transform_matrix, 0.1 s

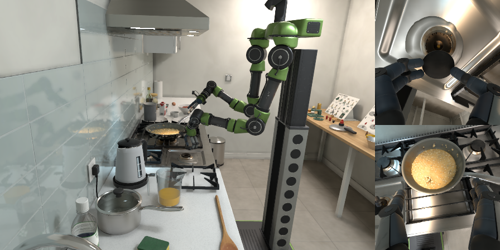R 514 -306 235, 66 -6 -75, -9 -100 0, 126, tips 0 -75 146, 12 74 147, -12 74 147. L 515 2 62, -1 0 -100, 50 -87 0, 46, tips 0 32 129, 12 -32 131, -12 -32 131. Base. Camera 579 1575 685, -3 -96 -29, -100 2 3
right matrix: 0.743 -0.086 0.664 0.514 -0.065 -0.996 -0.056 -0.306 0.667 -0.001 -0.745 0.235; gripper: 0.126; thumb: 0.000 -0.075 0.146; index: 0.012 0.074 0.147; middle: -0.012 0.074 0.147
left matrix: 0.868 0.497 -0.006 0.515 0.497 -0.868 -0.002 0.002 -0.007 -0.001 -1.000 0.062; gripper: 0.046; thumb: 0.000 0.032 0.129; index: 0.012 -0.032 0.131; middle: -0.012 -0.032 0.131
base: 0.000 0.000 0.000

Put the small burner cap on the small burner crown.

right matrix: 0.742 -0.086 0.665 0.514 -0.064 -0.996 -0.057 -0.306 0.667 0.000 -0.745 0.235
left matrix: 0.867 0.498 -0.004 0.536 0.498 -0.867 -0.002 0.015 -0.004 0.000 -1.000 0.042; gripper: 0.032; thumb: 0.000 0.025 0.127; index: 0.012 -0.027 0.130; middle: -0.012 -0.028 0.130
